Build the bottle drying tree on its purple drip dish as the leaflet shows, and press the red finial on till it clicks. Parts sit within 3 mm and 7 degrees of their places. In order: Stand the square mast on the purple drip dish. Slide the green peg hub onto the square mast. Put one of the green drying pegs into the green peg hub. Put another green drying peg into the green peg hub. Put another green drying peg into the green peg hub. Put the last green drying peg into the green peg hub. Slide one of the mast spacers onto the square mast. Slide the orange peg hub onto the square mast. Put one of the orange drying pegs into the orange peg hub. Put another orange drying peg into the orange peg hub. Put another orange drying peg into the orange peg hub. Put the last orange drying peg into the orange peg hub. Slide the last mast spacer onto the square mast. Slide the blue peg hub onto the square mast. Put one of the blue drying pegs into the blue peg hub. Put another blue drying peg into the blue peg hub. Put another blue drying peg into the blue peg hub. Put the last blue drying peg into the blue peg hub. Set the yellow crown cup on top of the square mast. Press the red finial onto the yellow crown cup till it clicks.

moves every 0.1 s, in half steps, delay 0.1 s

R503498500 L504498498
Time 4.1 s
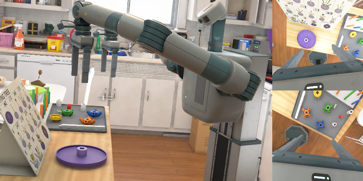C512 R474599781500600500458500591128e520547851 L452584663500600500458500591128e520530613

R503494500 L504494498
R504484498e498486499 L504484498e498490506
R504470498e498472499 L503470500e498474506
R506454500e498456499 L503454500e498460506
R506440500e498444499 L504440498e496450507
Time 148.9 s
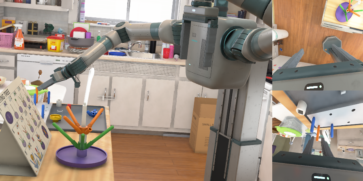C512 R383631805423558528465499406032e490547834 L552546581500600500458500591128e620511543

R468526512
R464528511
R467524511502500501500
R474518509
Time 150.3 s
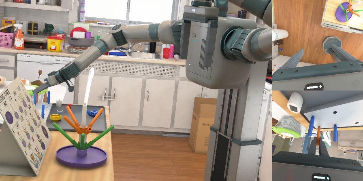C512 R375637808423557529465500406012e485551828 L552546581500600500458500591128e620511543

R503456497e505476510
R508442491
R517442480499498502500
R535442457502494501500
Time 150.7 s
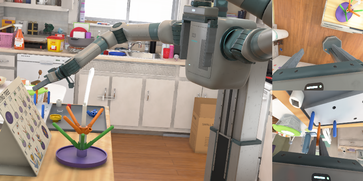C512 R375632807423557528465500406012e486548830 L552546581500600500458500591128e620511543

R553440430506488500500
R569440406510480498500
R578444393511472496500
R582450385515466495500
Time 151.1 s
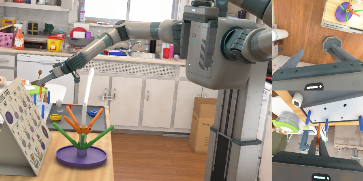C512 R385621793421557523475504403012e490545834 L552546581500600500458500591128e620511543

R583452384517460496500
R583454381520456496500e505482507
R583456381520454496500
R583458381521454494500
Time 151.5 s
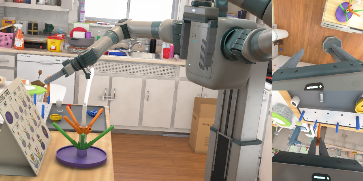C512 R397614776419557512494513401012e491543836 L552546581500600500458500591128e620511543

R584460380519454493500
R584460380519456493500
R584460380518456495500
R585462378520454496500
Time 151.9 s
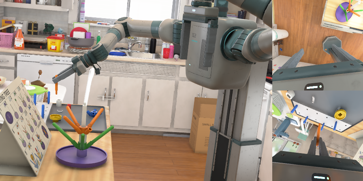C512 R410608757419559498520524405012e490541835 L552546581500600500458500591128e620511543

R584462377520454496500e462486464
R584462377521454494500e453478454
R584464377519454493500
R581466377519456493500
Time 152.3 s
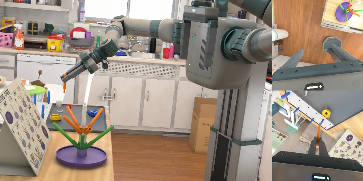C512 R426601734424563483547534419012e483538828 L552546581500600500458500591128e620511543

R581466377519456493500
R582466375520456496500
R582468375521454494500e436460407
R581470374518454495500
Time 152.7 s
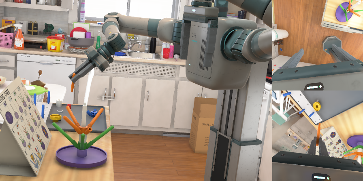C512 R437597716431567473564540434012e476535819 L552546581500600500458500591128e620511543

R579474373519454493500
R578480371519456493500
R576482370519456493500
R574488370518454495500
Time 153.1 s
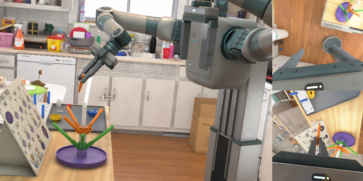C512 R450593695441573465579544458012e466528801 L552546581500600500458500591128e620511543

R574492370518454495500
R572498372518454495500
R569502369518456495500
R568506368518456495500
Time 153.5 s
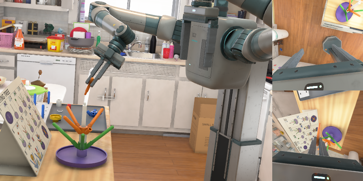C512 R462592673453578460588545484012e459522779 L552546581500600500458500591128e620511543

R566512367518454495500
R564516370518454495500
R561520370518454495500
R558524370518456495500
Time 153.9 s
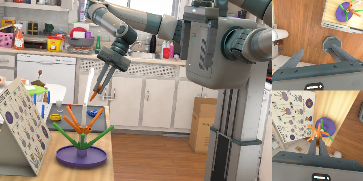C512 R473595649468585459590542516012e457516750 L552546580500600500458500591128e620511543

R555528370517458496500
R550534373514464496500
R544540379511472496500
R530546399507482498500
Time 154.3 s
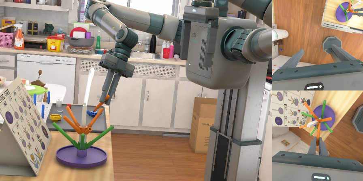C512 R482600627479590462585537539012e461517727 L552546580500600500458500591128e620511543

R515552422503488500500
R498550456500494500500
R486544485
R485532502
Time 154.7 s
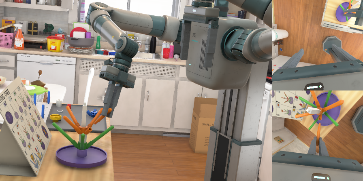C512 R483608617481591462583535544012e463522718 L552546580500600500458500591128e620511543

R488520511
hold
hold
hold
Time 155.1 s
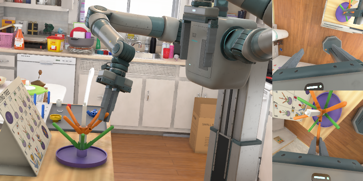C512 R481612617481590462583536544012e463525718 L552546581500600500458500591128e620511543

hold
R500498503
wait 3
R500498506
hold
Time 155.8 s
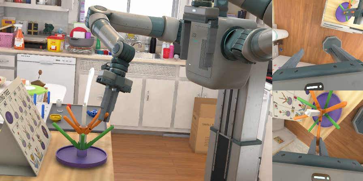C512 R481612617481590462583536543012e463525718 L552546580500600500458500591128e620511543

hold
hold
hold
R496502507
R494506510500502500500
